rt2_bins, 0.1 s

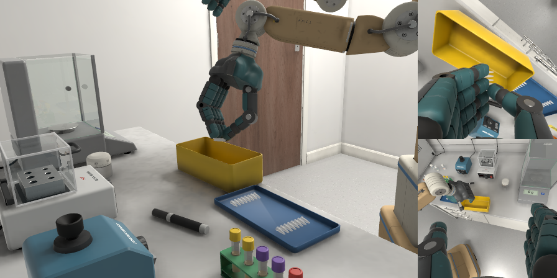R 673 -15 465, 24 63 -73, 84 -51 -16, 156, tips 0 -96 181, 43 93 184, 14 93 184, -14 93 184, -43 93 184. L 653 342 132, 25 25 -93, -96 17 -21, 0, tips 0 14 178, 43 -7 182, 14 -7 182, -14 -7 182, -43 -7 182. Camera 503 1193 366, 21 -94 -28, -98 -20 -5

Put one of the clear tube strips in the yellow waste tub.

0 128 128 128 128 128 128 0 128 128 128 128 128 128 128 128 128 128 128 128 128 128 128 136 116 126 131 124 137 255 128 128 128 128 128 128 128 128 128 128 128 128 128 128 128
